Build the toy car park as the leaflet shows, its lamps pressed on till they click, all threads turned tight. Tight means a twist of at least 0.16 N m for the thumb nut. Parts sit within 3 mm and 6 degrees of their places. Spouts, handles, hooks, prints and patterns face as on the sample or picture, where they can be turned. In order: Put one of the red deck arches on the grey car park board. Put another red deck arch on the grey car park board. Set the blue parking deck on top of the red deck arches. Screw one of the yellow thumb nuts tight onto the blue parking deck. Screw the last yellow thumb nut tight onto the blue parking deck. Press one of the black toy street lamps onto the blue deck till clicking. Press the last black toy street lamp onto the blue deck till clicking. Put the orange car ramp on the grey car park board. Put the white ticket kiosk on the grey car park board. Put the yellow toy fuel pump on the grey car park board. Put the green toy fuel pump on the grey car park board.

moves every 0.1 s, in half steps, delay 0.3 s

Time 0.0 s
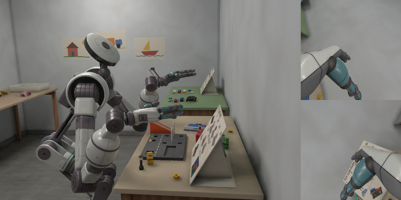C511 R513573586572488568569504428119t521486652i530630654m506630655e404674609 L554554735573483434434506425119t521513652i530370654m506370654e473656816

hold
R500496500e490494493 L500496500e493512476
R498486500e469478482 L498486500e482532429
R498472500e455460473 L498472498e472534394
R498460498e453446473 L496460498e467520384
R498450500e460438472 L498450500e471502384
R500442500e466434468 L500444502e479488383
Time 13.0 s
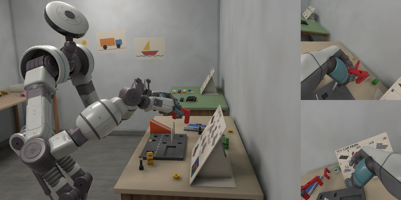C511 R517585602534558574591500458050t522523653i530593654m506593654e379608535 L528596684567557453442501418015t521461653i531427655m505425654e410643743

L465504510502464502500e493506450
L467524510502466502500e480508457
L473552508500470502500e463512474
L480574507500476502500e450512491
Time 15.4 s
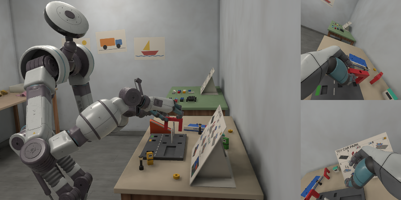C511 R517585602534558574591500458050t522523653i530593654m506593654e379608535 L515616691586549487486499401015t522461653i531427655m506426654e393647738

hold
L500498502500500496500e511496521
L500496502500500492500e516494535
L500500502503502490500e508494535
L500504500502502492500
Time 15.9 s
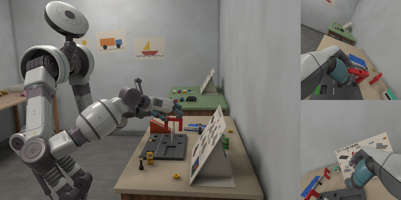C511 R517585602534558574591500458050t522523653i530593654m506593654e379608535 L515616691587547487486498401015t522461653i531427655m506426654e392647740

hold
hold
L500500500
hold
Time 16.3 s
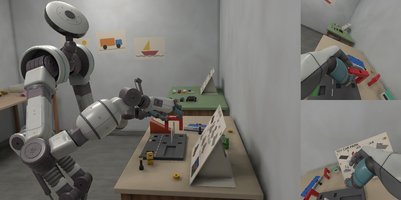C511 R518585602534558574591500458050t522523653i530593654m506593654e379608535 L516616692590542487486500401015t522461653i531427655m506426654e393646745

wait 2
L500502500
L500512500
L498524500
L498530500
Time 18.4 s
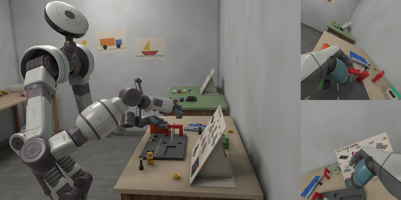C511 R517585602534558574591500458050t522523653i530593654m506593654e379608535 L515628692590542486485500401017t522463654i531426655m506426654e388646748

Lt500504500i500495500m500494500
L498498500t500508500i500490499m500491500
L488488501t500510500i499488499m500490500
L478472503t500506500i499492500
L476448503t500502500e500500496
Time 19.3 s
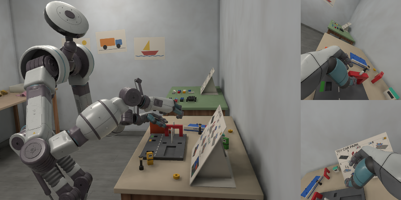C511 R517585602534558574591500458050t522523653i530593654m506593654e379608535 L512622692590542486485500401040t521473653i530412655m506413654e387646748

L540476498507530518500e552486531
L532492500507532520500e544484543
L528496502507532520500e543480545
L528500502509534521500e543478549
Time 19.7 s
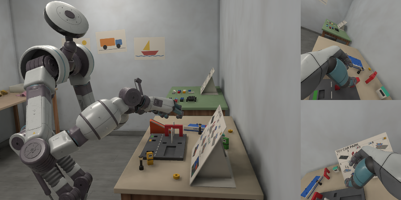C511 R518585602534558574591500458050t522523653i530593654m506593654e379608535 L517609691585548478475500403041t521473653i530412655m506412654e398645748

L528502500511534521500e545476549
L528500500511534519500e547472545
L526502500513534519500e547470545
L526504500513532519500e550470543
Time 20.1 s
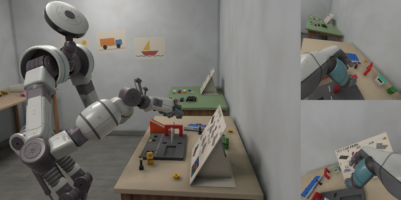C511 R517585602534558574591500458050t522523653i530593654m506593654e379608535 L523609690568563462451501413041t521473653i530412655m506412654e409640759

L528502498515532517500
L528502498515532515500
L528502498517534515500
L528502498517534515500
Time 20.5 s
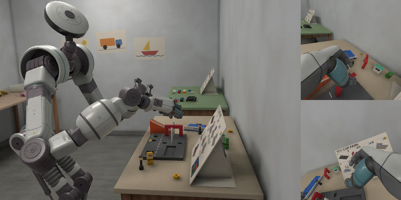C511 R517585602534558574591500458050t522523653i530593654m506593654e379608535 L527610690552573456434501425041t521473653i530412655m506412654e417635765

L528502496517532513500
L528504496517532511500
L528504496519532511500e551458527
L526502494520534509500
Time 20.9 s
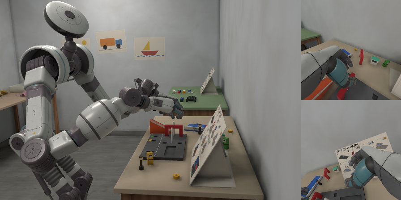C511 R517585602534558574591500458050t522523653i530593654m506593654e379608535 L532611689533583455419501442041t521473653i530412655m506412654e427628772

L526502494520532509500
L526504494520532507500
L526504494522532505500
L525504491522534503500
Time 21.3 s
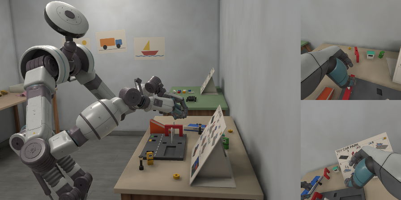C511 R517585602534558574591500458050t522523653i530593654m506593654e379608535 L537612688517591462407501462041t521473653i530412655m506412654e438620776

L525504491522532503500
L524504493522532501500
L524504493522532501500
L523504491520532499500
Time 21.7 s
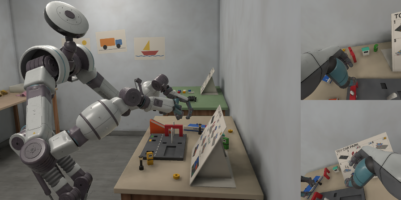C511 R517585602534558574591500458050t522523653i530593654m506593654e379608535 L542614687505597474401501485041t521473653i530412655m506412654e447613778

L523504491520532497500
L523504491520532497500
L523504491522532495500
L523504491520532493500
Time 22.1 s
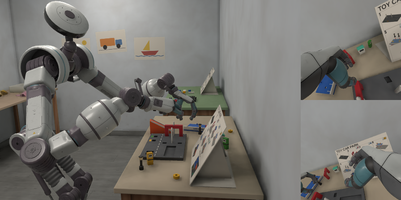C511 R517585602534558574591500458050t522523653i530593654m506593654e379608535 L547615686500599490400501507041t521473653i530412655m506412654e454606778

L521506491520532493500
L520506493520532493500e520472505
L520506493521532491500
L520506493519532489500
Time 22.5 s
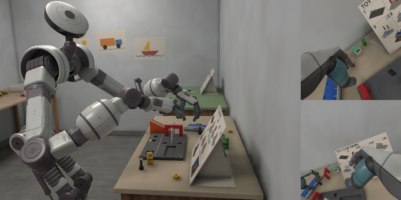C511 R517585602534558574591500458050t522523653i530593654m506593654e379608535 L551616685502600505405501530041t521473653i530412655m506412654e460600777

L518508493517532487500
L518506493517532487500
L518506495517532487500
L518508495517532485500
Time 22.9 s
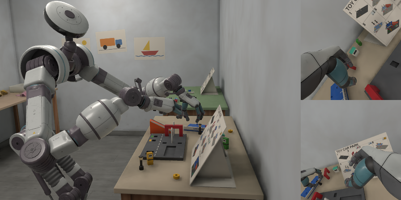C511 R517585602534558574591500458050t522523653i530593654m506593654e379608535 L556617684511598519414500551041t521473653i530412655m506412654e464595777

L518508495515532483500
L518506495513534483500
L518506497513534483500
L518508497513532483500
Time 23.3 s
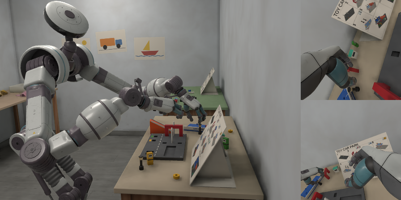C511 R517585602534558574591500458050t522523653i530593654m506593654e379608535 L560618683525593527428500569041t521473653i530412655m506412654e465593779

L518510497511532481500
L518508497509532480500
L518508499509532480500
L516508499507530480500
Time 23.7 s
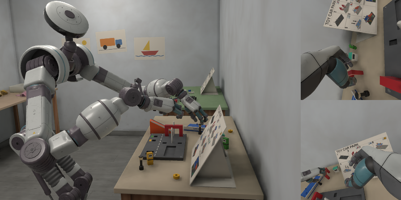C511 R517585602534558574591500458050t522523653i530593654m506593654e379608535 L565619683543586528446500584041t521473653i530412655m506412654e465590782

L516508499507528482500
L512506501505522486500
L510504501503516490500
L504502500500508494500
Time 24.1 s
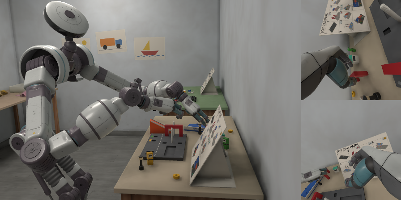C511 R517585602534558574591500458050t522523653i530593654m506593654e379608535 L570621682562576521469500595041t521473653i530412655m506412654e463588787

hold
hold
hold
L508512502e502496502
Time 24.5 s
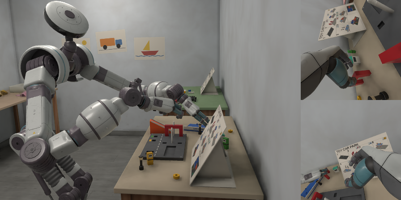C511 R517585602534558574591500458050t522523653i530593654m506593654e379608535 L572621681568572516478499597041t521473653i530412655m506412654e463587788

L514526505t500498500i500502500m500501500
L518536507t500495500i500506500m500504500
L518536507498500500500
L518530507t500496500i500506500m500504500
L514524505t500496500i500506500m500504500
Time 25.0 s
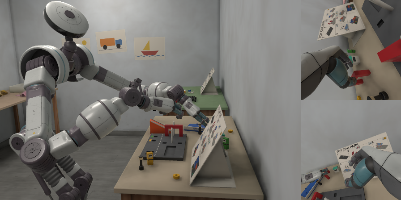C511 R517585602534558574591500458050t522523653i530593654m506593654e379608535 L573625682568572516478499597039t521472653i530413655m506412654e463587788

L508514500i500506500m500504500
Lt500496500i500506500m500504500
Lt500496500i500506500m500504500
Lt500496500i500506500m500504500
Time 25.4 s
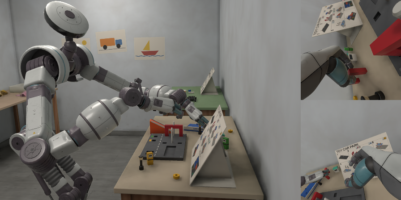C511 R517585602534558574591500458050t522523653i530593654m506593654e379608535 L576630683568572516478500597028t522467653i530420655m506417654e463589787

Lt500501500i500501499m500504500
Lm500504500
Li500500499m500504500
Lm500504500
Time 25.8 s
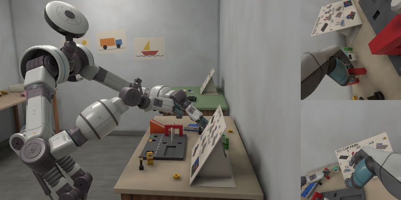C511 R517585602534558574591500458050t522523653i530593654m506593654e379608535 L577631683568572515478500597019t521464653i530426655m506423654e463589786

L498498502i500499500m500501500
L495486510t501491498i500504499m500501499
L489472519t501483496i500509497m500503498
L471450524500502500500t501478493i500513495m501506497
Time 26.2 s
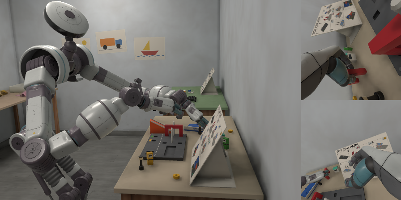C511 R517585602534558574591500458050t522523653i530593654m506593654e379608535 L577631683568572516478500597019t521466653i530426654m506426654e463589786

L449442523500506500500t501480494
L424446502500512500500i499513496m501508497
L407460479500514502500m500508497
L398474460500516502500
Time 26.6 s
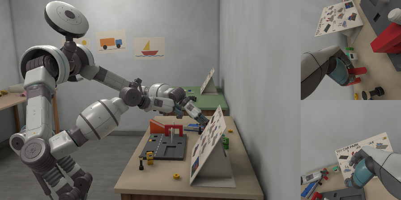C511 R518585602534558574591500458050t522523653i530593654m506593654e379608535 L574626686568572515478500598015t522462653i530427654m506426654e461586791

L398482454500516500500
L399488450500518500500
L399488448500518502500
L401490448500516502500e496502504
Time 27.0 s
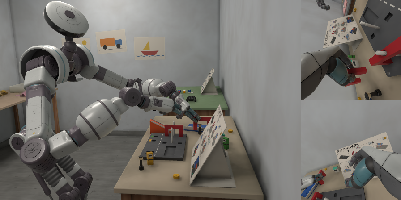C511 R517585602534558574591500458050t522523653i530593654m506593654e379608535 L556616683569572509487500599015t522462653i529427654m506426654e457583799

L403490448500516500500
L407492449500516500500
L409496451500516502500
L414504455500516502500
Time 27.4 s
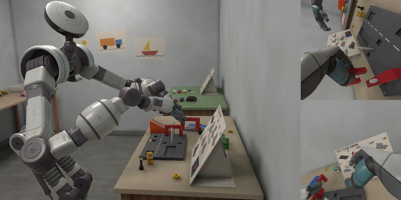C511 R517585602534558574591500458050t522523653i530593654m506593654e379608535 L536614673570572501499500600015t522462653i529427654m506426654e454584801

L422510459500514500500
L446520471500510500500
L469524484
L488518493
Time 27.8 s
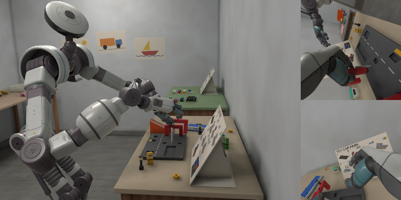C511 R517585602534558574591500458050t522523653i530593654m506593654e379608535 L517613663569572493510500600015t522462653i529427654m506426654e454587800

hold
L500500500
hold
hold
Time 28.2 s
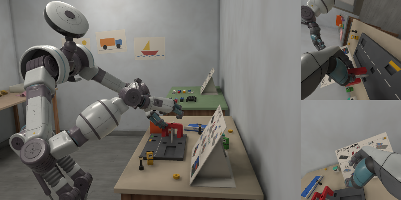C511 R517585602534558574591500458050t522523653i530593654m506593654e379608535 L509617658569572490514500599015t522462653i529427654m506426654e452591798

L500496502500502498500
L500494502500504496500
L500496502498504492500
L500502504499504490500
L500506504499504490500
